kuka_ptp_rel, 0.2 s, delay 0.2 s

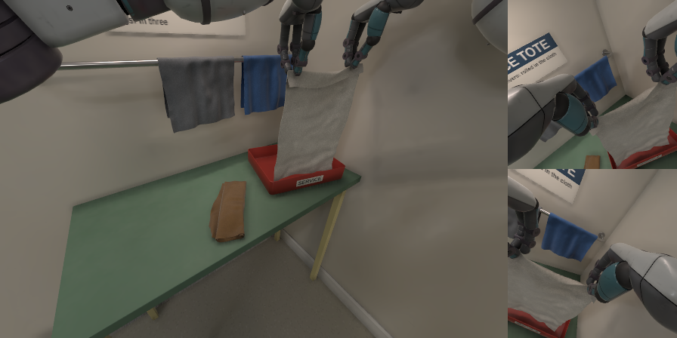R joints 140 70 -65 94 82 -82 22, 767 -474 403, 18 5 -98, 98 4 18, 0, tips 22 53 151, 30 67 153, 6 66 153. L joints 148 0 -76 81 62 -94 82, 758 -288 393, 18 -12 -98, -98 -4 -18, 0, tips 22 -49 151, 30 -68 153, 6 -68 153. Torso joints 267. Base. Head -17 33. Camera 267 -26 436, 80 -25 -54, -29 -96 0

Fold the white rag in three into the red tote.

R: PTP_REL {A1 -0.27, A2 0.27, A3 -0.03, A4 0.33, A5 -0.03, A6 0.32, A7 0.10}
L: PTP_REL {A1 -0.20, A2 0.14, A3 -0.35, A4 0.48, A5 -0.14, A6 0.19, A7 0.42}
SET_torso({t1 -1.4})
